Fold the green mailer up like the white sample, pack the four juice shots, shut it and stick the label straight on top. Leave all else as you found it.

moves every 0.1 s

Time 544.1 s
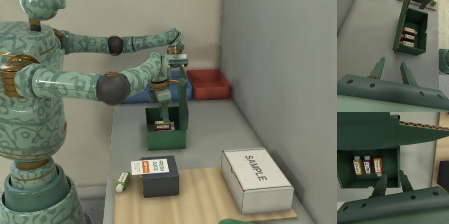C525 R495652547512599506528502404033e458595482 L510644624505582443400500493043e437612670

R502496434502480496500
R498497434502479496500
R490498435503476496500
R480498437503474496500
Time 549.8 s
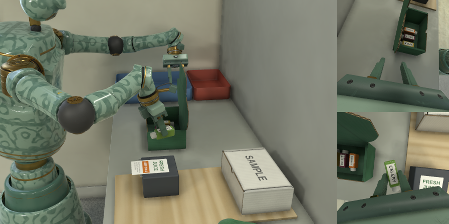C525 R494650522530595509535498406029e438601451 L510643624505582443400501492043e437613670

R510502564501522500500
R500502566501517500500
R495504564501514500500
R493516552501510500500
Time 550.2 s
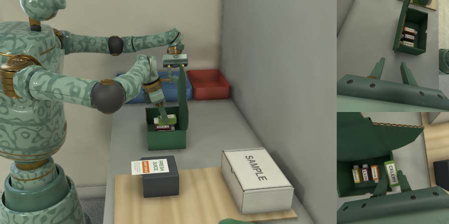C525 R495651549531595502512499401029e455599475 L510643625505582443400501492043e437613670

R494531537501507500500
R497544519
R499547506501501500500
R499542499
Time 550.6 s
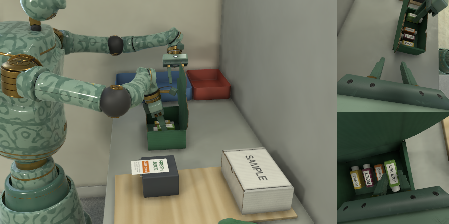C525 R494668556530595502507499400029e458607485 L510644625505582443400501492043e437613670

R499533498
R499526499
R499521499
R499513499
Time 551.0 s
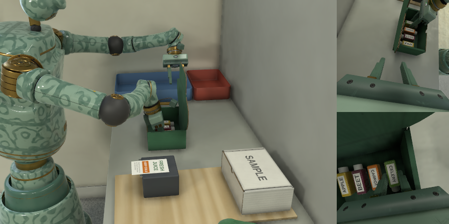C525 R494677556531595502507500400029e457614486 L510643625505582443400501492043e437613670

hold
R499503500500500500497
R499503499500500500497
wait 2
R499503499500500500506
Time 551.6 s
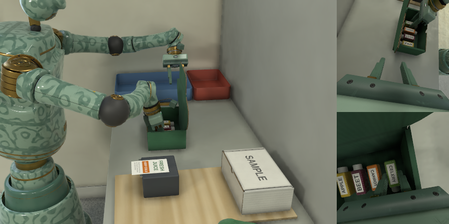C525 R494678556531595502508500400032e457614486 L510644625505582443400501492043e437613670

hold
R500501500
R500500500
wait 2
R500483500
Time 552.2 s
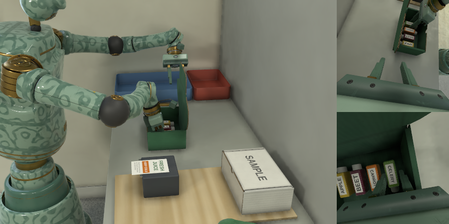C525 R494678556531595502508500400035e457615486 L510643625505582443400501492043e437613670

R500464500
R500448499500498501500
R501444495500494501500
R504453484498480502500
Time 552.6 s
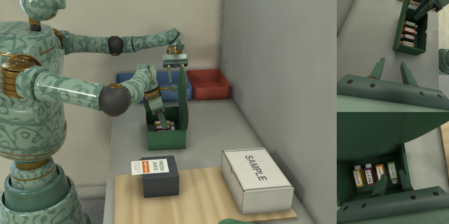C525 R495659555530595503511500401035e458603483 L510643625505582443400501492043e437613670

R507468472496466504500
R509478465496458505500
R509483464496456504500
R510484465496455504500
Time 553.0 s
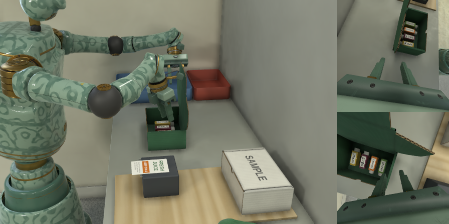C525 R498647542521597513562497422035e453601470 L510644624505582443400501493043e437613670

R513485466495456504500
R523488471495456504500
R532491478496457504500 L500501498
R534496493497463503500 L501503490
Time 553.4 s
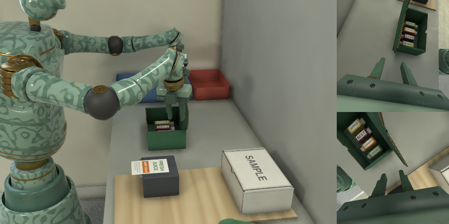C525 R507641529505599516597499474035e453601470 L510643624505582443400501492043e437613670

R528500507497472502500 L502505480500499501500
R515503520497484501500 L502506475
R505505526 L502505477
R500504519 L501503485
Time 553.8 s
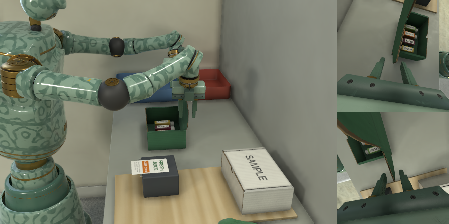C525 R515642535498599514600502501035e458600484 L511645615504582443400500492043e440614666

R499502507500500499500 L500501495
hold
hold
hold
hold
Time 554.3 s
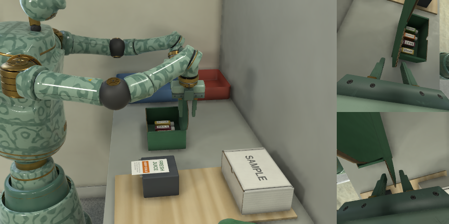C525 R514642537499599514600501501035e459601485 L511646614505582443400500492043e440614666

R499501500500500500465 L499501500500500500460
L499501500500500500460
L499500500500500500460
L500500500500500500489
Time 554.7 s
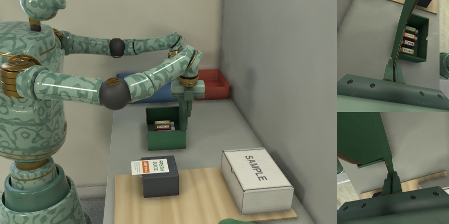C525 R514642537499599514600501501002e459601485 L511646614504582443400500492002e440614666

hold
hold
hold
hold
R498501500500503500500 L498500499500497500500
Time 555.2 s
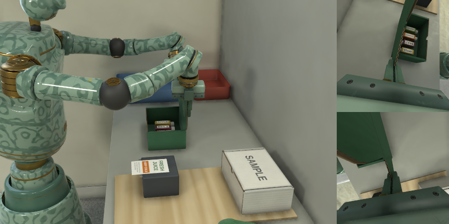C525 R514642537499599514600501501002e459601485 L511646614505582443400500491002e440614666

R496501500500508500500 L495500499500492500500
R492501501500517499500 L491501498500482500500
R487501503500528499500 L486501496500471500500
R484501505500537500500 L482501492501462500500
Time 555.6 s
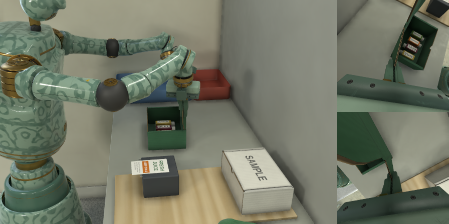C525 R511642538504599513595500470002e457600481 L507645613524582448409501459002e433617674

R482501507500543500500 L481501488501458501500
R483500510499545500500 L482501485500456501500
R484500513499545500500 L485502482501455501500
R487501515500544500500 L488501480501456501500
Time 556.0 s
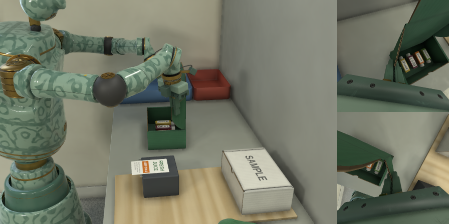C525 R504642542511599508558500418002e456595478 L500645607552581473453500412002e429615680

R490501516500543499500 L492501479501457501500
R493501516500539499500 L496501481501461501500
R496500514500532499500 L499501485501468501500
R496502510500522497500 L498503489501478498500
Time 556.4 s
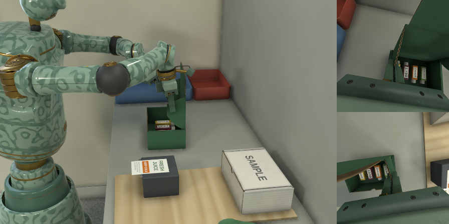C525 R502642548513599502509500400002e458589483 L498645600559581502504500400002e440611667

R494504506501513492500 L496505494501487494500
R490508501501505485500 L493510497502495487500
R487513499501501478500 L489514499503499479500
R484518498502499472500e494513480 L487518500504501474500
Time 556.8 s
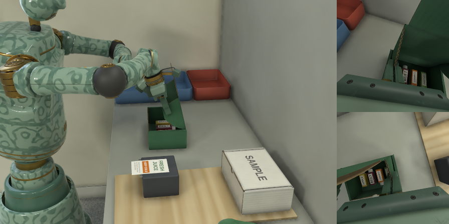C525 R497646549538592502502501400002e457589479 L494650598577564507511498401002e440616665

R484521497502498470500e495519484 L488521501505501472500
R487520497502498473500 L491519500504501475500
R492516498501499480500 L495515501504501481500
R495510499501499488500 L498509501503500489500
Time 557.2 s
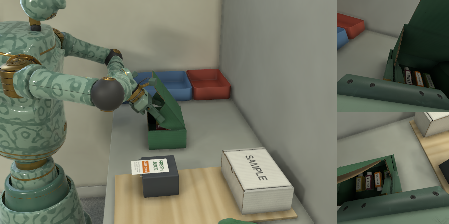C525 R493653548567574504505501400002e455597475 L491656599594534507508499400002e435627666

R498505500501500495500
L500501500501499500500
hold
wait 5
R499502500499500499540
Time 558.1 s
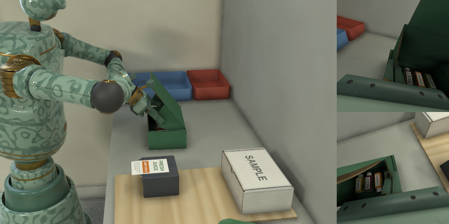C525 R492653548569573504505501400002e455599475 L491657598595532507508499400002e434629665

R499502500499500499540 L500501501
R500501500500500499540
R501500500500500500535
hold
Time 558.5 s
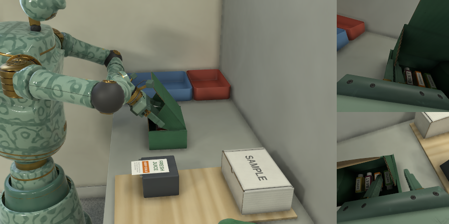C525 R492653548569572504505501400074e455599475 L491657599594533507508499400002e434628666

R500501500
R493494499
R481482498
R474468499498494501500
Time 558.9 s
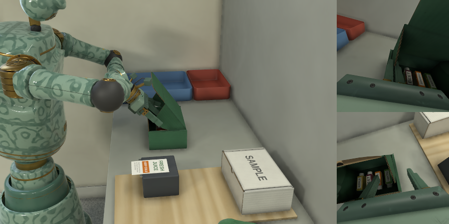C525 R489650548569572504505501400076e455597475 L491657599594533507508499400002e434628666

R474456503493485505500
R480449506487475508500
R487448509483468511500
R492450510482463513500
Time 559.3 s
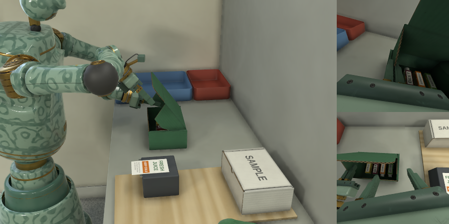C525 R481633550561578511531490405076e452582471 L491657599594533507508499400002e434628666

R495453511482461513500
R504463516482461513500
R517479523481462513500
R527493528481462512500
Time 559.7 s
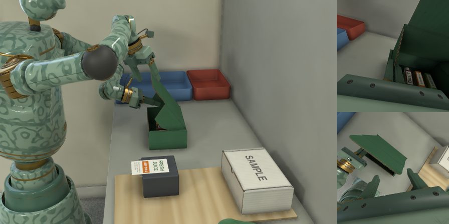C525 R483614557532593515582480447076e453574478 L491657599594533507508499400002e434629666

R532499530481461512500
R529508527484465511500
R523521522487472508500
R512533513491481505500
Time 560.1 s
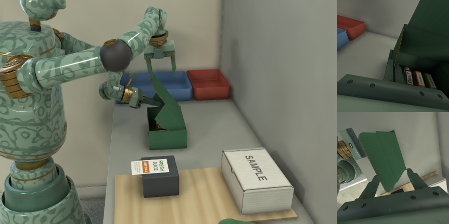C525 R495617568510599504599490497076e460578501 L491657599594533507508499400002e434629666

R497539504e505524508
R491545500499499499500e504527493
R491544499e503526491
R498539499
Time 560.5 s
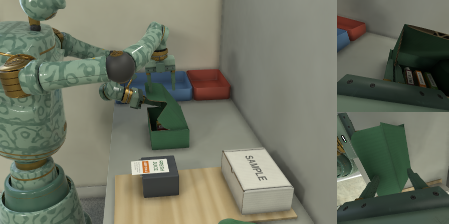C525 R492633569507600500600493506076e461588502 L491657599594532509509500400002e434629665

R507532499
R510523500
hold
R502506499
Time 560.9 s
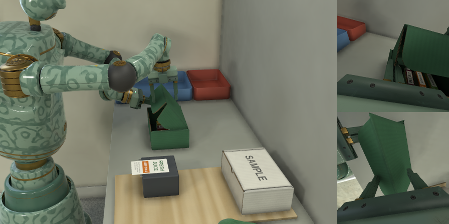C525 R495641570507600501600493505076e462594502 L491657599594532509509500400002e434629665

hold
hold
R500504499499500499460
R500504499499500499460
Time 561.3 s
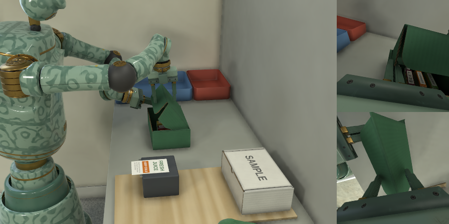C525 R495642569507600500600493506050e462594503 L491657599594533509510500400002e434629665

R501502499500501498469 L499500498
hold
hold
hold
R499502500 L500500500500501499520
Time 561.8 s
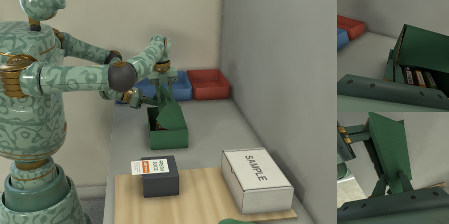C525 R495642569509600500599491505035e462594502 L491657599594533508509499400002e434629665

hold
hold
hold
L494501500500499506500
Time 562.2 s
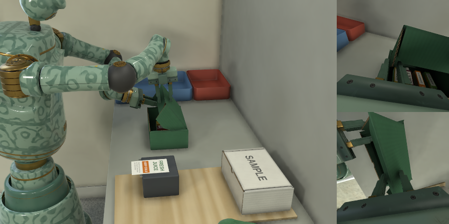C525 R495642569509600500599491505035e462594502 L491656599594532507508499400022e434628666

L483500499499499516500
L475496502501503524500e500487511
L472491510505509528500e499470522
R499502500500500499500 L477486521511518525500e491460535
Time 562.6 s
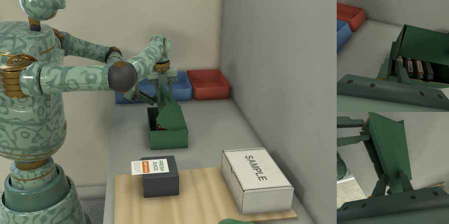C525 R495642569509600501599491505035e462594502 L483654601581558505503505400022e434623670

R497503500500500497500 L488483531516527517500
R495506500500500493500 L504484532519533511500
R491510499501500487500 L520487523520535508500
R489515498501500482500 L532491512519536508500
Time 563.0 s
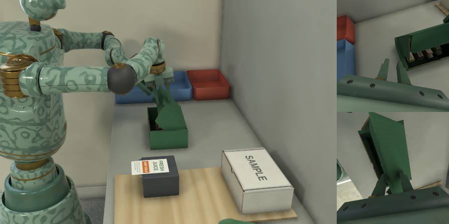C525 R493644569519598501598481505035e462595499 L484648612567573490458527413022e425609686

R488519498502500479500 L538494507520536508500
R489521498502500478500 L539495506520536507500
R490522499502500478500 L539495505520536507500
R493519499501500481500 L536495505518533506500
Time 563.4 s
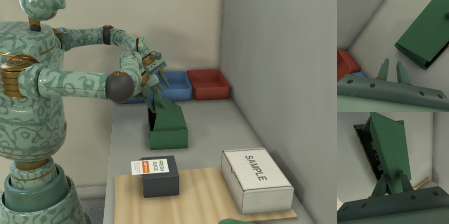C525 R489651569549587502587451504034e461600495 L500645614551584482420540456022e430602682

R495516499501500485500 L530496505515528505500
R496511500501500489500 L519498504511519503500
R497508500500500494500 L508500502505509501500
R499504500500499497500
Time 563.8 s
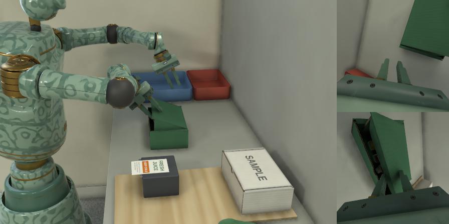C525 R487656569564577503577436503035e461604496 L509644615542589482409540487022e435599676

hold
hold
hold
hold
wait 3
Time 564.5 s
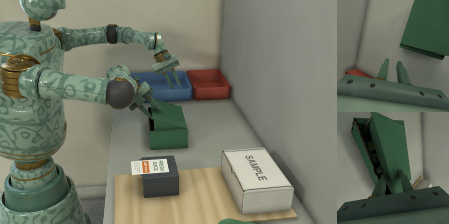C525 R487656569564577504576436504034e461605495 L509644615542589482409540487022e435600676

R496503499498500511513 L499501500501500500478
R491504499497500523500
R488504499497500530500 L500501499500500500500
R488504499498499532500
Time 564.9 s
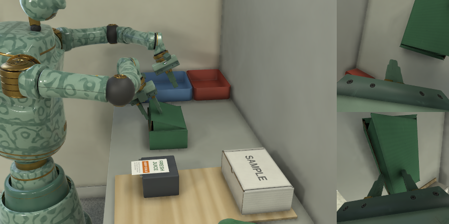C525 R484657569536593501593464506048e461602495 L509644615542589483409540487000e435600676

R488505500498499528500
R489507500498500523500
R490512499498500518500
R492517499499500515500
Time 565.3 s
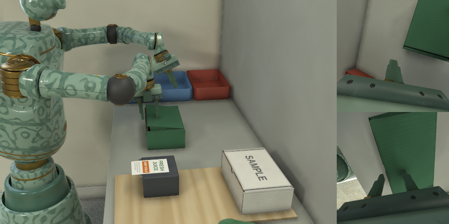C525 R480660569505600500600495507048e461602497 L509644615542589483409540487000e435600676

R495519499499500509500
R497515500
R498496500
R499479497500500500500e501486496
